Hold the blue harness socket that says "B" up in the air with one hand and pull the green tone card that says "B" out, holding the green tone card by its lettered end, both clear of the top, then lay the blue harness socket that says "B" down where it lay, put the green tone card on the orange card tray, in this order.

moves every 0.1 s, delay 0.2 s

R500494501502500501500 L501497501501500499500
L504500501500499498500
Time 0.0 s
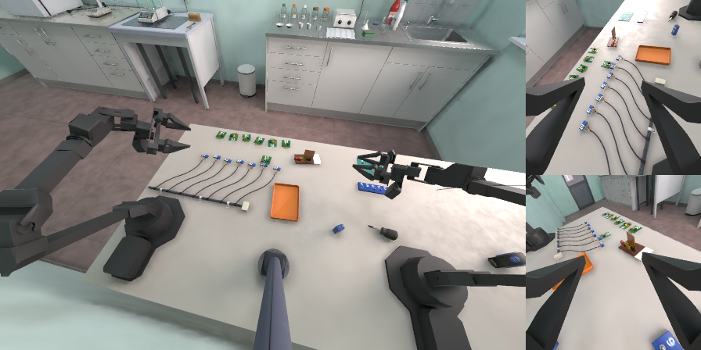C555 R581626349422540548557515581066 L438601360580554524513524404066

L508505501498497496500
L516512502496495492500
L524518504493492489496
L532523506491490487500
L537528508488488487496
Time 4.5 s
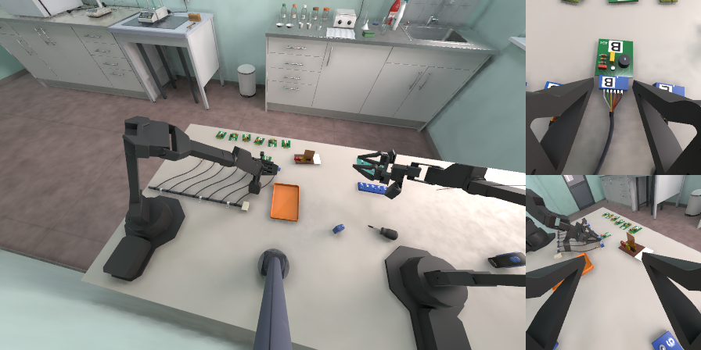C555 R581626349422540548557515581066 L500663379515575564596505471045

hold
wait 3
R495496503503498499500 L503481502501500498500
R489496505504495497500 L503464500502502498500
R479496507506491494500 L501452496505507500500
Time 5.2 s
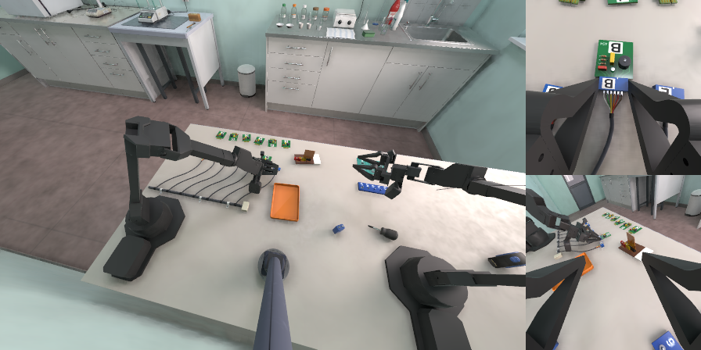C555 R581626349422540548557515581066 L501663379516575564596505471032

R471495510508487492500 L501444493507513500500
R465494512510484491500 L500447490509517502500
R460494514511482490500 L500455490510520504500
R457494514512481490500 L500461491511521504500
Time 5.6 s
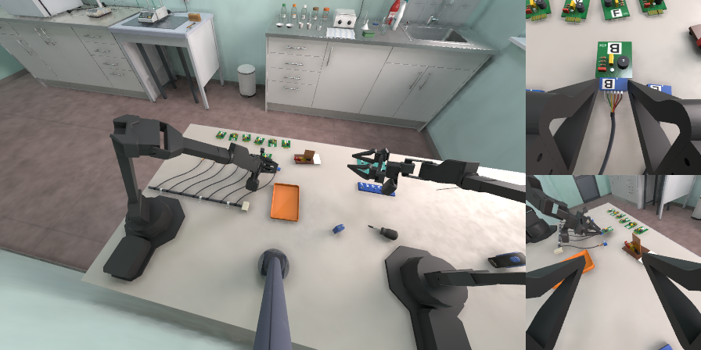C555 R575626350420543542550508586066 L500655378518574565593510464033

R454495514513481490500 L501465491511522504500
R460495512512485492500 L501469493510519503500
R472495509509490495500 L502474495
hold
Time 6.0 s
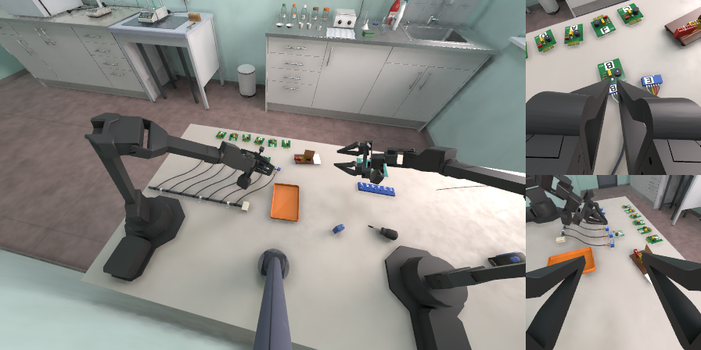C555 R564626353418547533534495594066 L499649375525570567583520448008

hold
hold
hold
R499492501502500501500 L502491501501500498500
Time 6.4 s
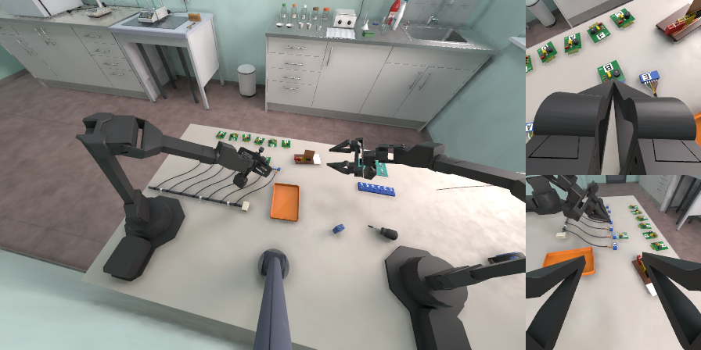C555 R558626354418549528526488596066 L499647374529568567577526441000

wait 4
L503493500500498497510
L503496499498495496515
L503500498497490494500
L503504497495487493517
L503507496494484493500
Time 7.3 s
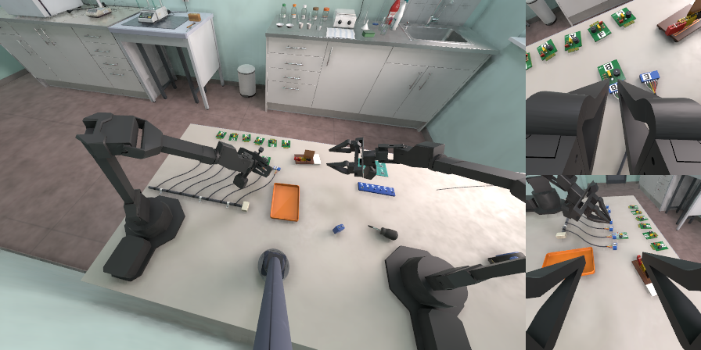C555 R558626354418549528526488596066 L499647374528568567579524443014

L504507495494483493514
L504507495494483492500
L505507495494483492510
L504507496495484493500
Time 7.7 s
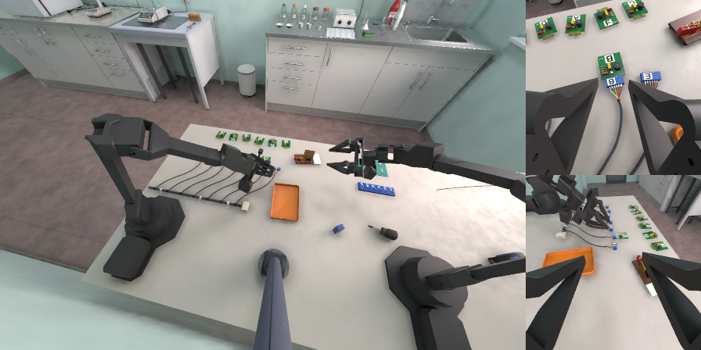C555 R558626354418549528526488596066 L498650373521571567588515456038

L504506497495485494504
L503503498497488495500
L504501499498491495500
L504498500
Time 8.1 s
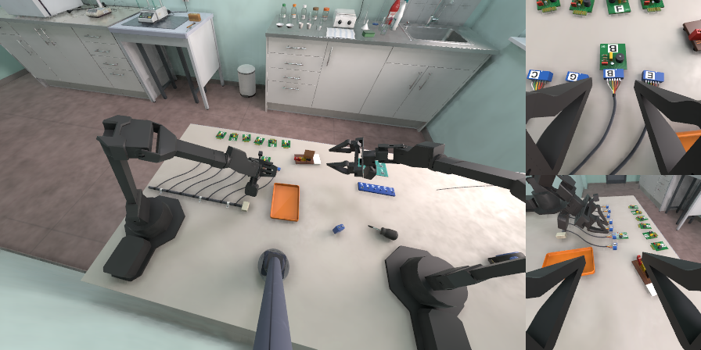C555 R558626354418549528526488596066 L498654371514575565595507471049

hold
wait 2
L505497504
L506500508
L506504512501500497500
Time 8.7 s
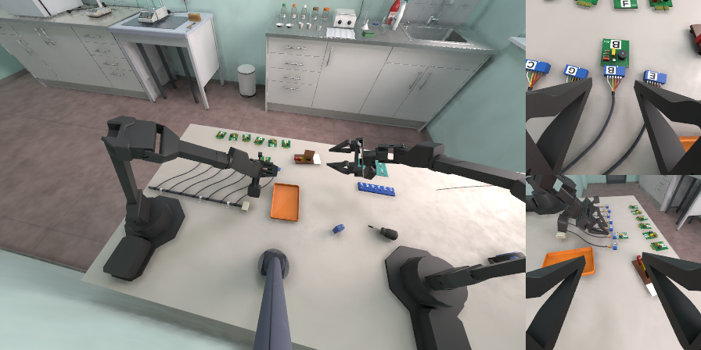C555 R558626354418549528526488596066 L498655371512575565597504477049

L507507515
L508509516500500497500
L508510516
L508508514
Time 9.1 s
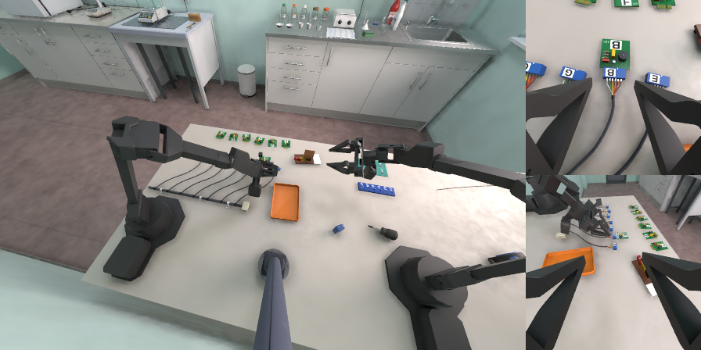C555 R558626354418549528526488596066 L499658373513575565597504477049

L507505513
L506501509
L506498507
hold
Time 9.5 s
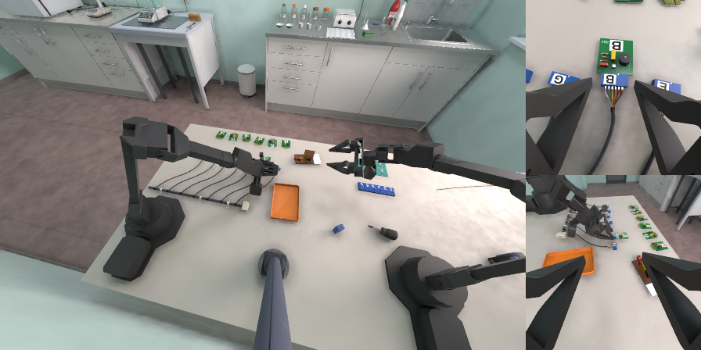C555 R558626354418549528526488596066 L500662376513576564597503477049

L505496504501500498460
L505496504501500498460
L505495503501500498460
L505495502501501498464
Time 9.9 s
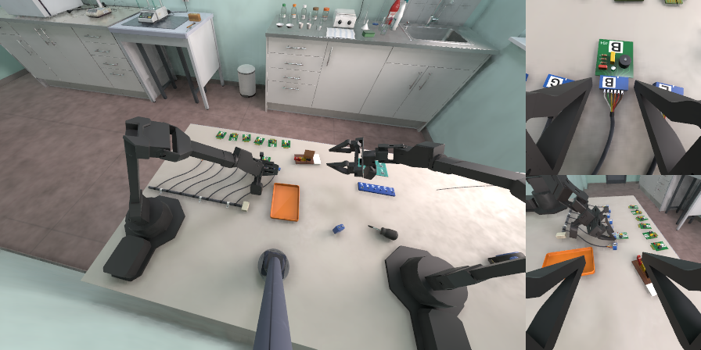C555 R558626354418549528526488596066 L500663378513576564597503477045

hold
hold
hold
hold
L505479500501500497500
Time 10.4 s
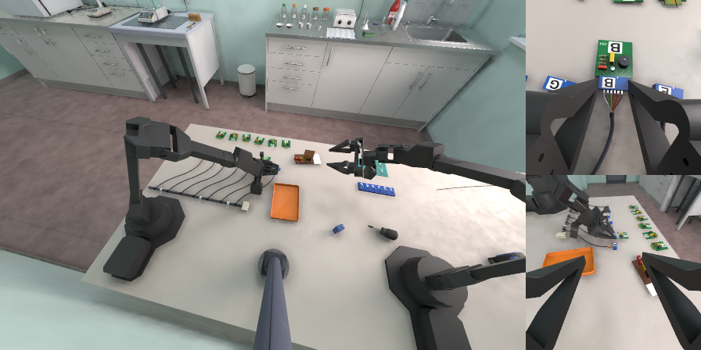C555 R558626354418549528526488596066 L500663378513575565597503477032

L505463499502502496500
L503453496504506498500
L502446493507512499500
L499449490508516501500
L499455490509519503500
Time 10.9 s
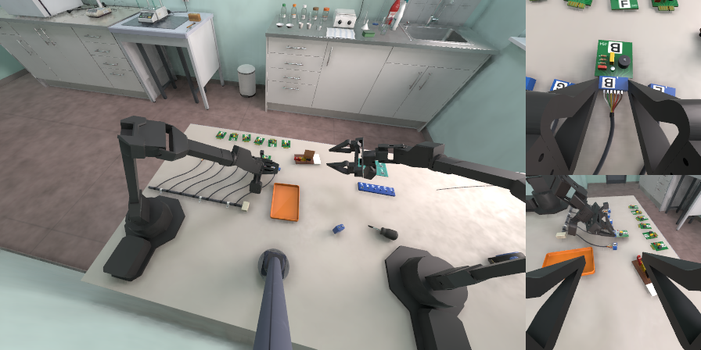C555 R558626354418549528526488596066 L500658377514575565596505473032

L500461490510521504500
L500465491510521504500
R494493502503498500500 L500467491511521504500
R488494503505496498500 L500468491511521504500
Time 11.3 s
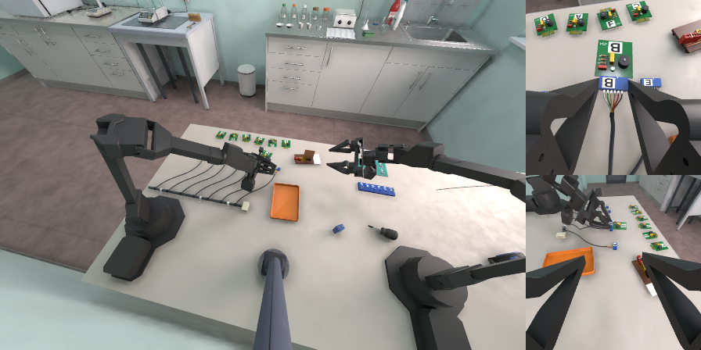C555 R558626354418549528526488596066 L499650374522571567589514456032

R478494506508492496500 L500469491511521504500
R469494509511489494500 L500469491511521504500
R462494511514486493500 L500470491511521504500
R457493512516485493500 L499470492511521504500
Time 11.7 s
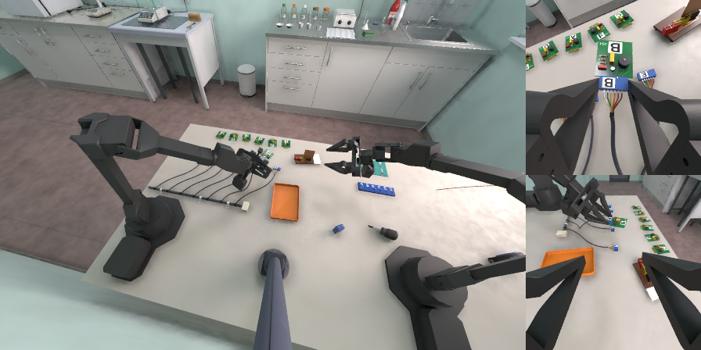C555 R555626355418550526521484596066 L498645372531567568576526440032

R454492514517485493500 L499470492512521504500
R452491515517485493497 L498470492512520504500
R451491515518485494500 L497470493513520504500
R450491514518485494500 L497471493513519504500
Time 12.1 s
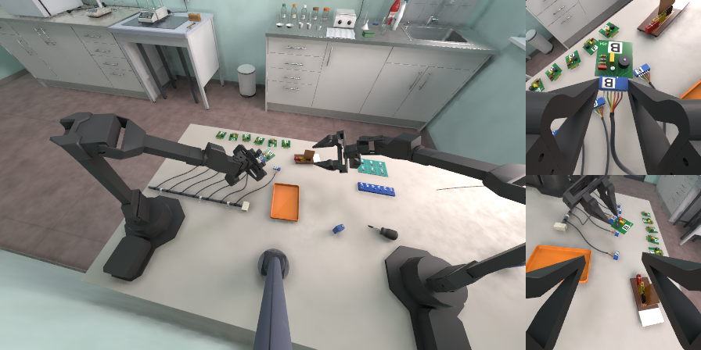C555 R544626357418554522506471595066 L498641370539563567561537430032

R450492514519486494500 L497471494513519504500
R452491514518487495500 L496472494513518504500
R456491513517489496500 L497473494512516503500
R462491512515490497500 L497475495510514502500
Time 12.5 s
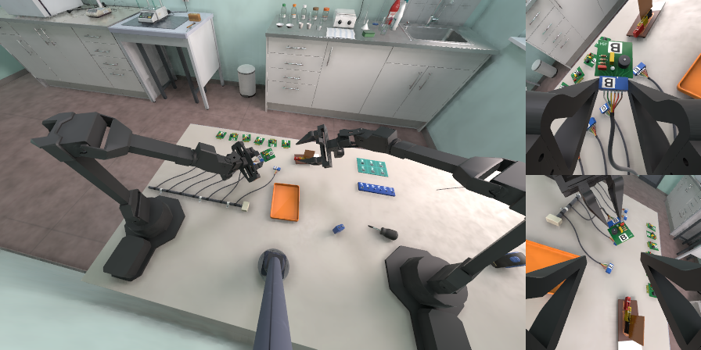C555 R528626362420557518487454588063 L496636367549558565539552424032

R471492510513493498500 L498478496508511501500
R478491507510495499500 L499481497506508500500
R486491505507497500500 L499483498505505499500
hold
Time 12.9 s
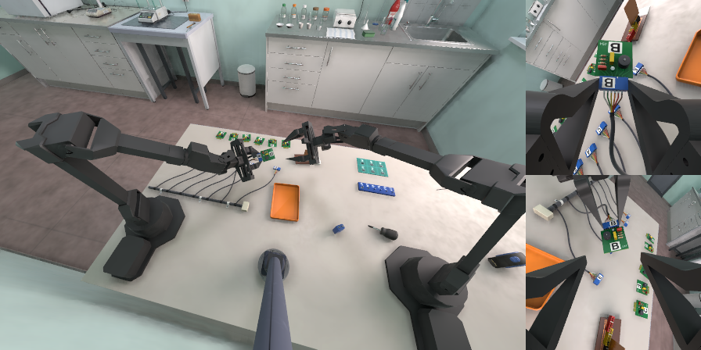C555 R518626365421558518476443579063 L496632365555555563525561425032

hold
hold
R493494502503499501500
R490498502504499500497
R485502503505498499500
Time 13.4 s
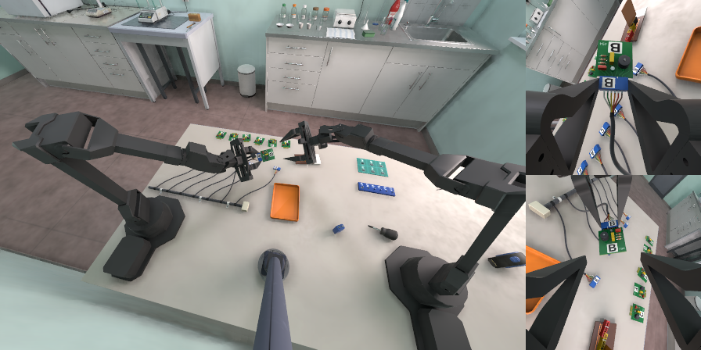C555 R516626365421558518474441577063 L496632365557554562522563425032

R482503504505498499500
R480503505505498499500
R479502505505498499500
R479502505505499499500
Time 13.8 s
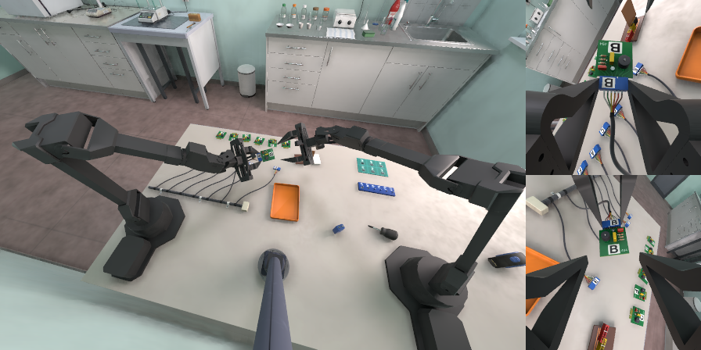C555 R513628365422560518472440575060 L496632365557554562522563425032

R479502505506498500497
R480501504
R483499504505499500500
hold
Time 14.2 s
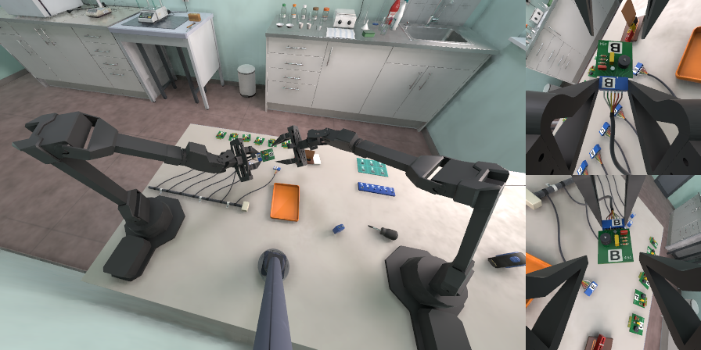C555 R508632366423561518469439572058 L495632365557554562522563425032

R492492503
hold
R496490503502500502460
R497490503502500502460
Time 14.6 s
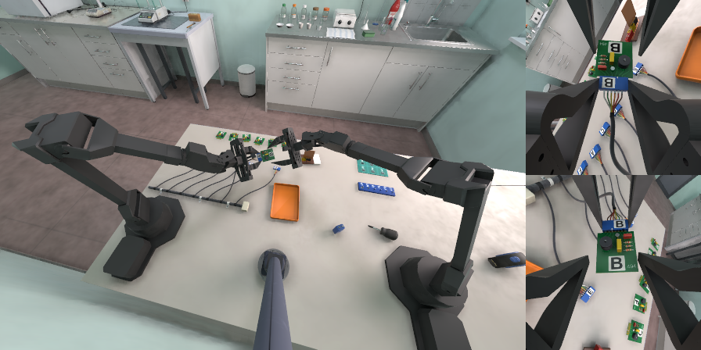C555 R504635367424562519467437570057 L495632365557554562522563425032

R497490503502500502460
R497490502502500502460
R497491501502499502490
R497491501502499502490
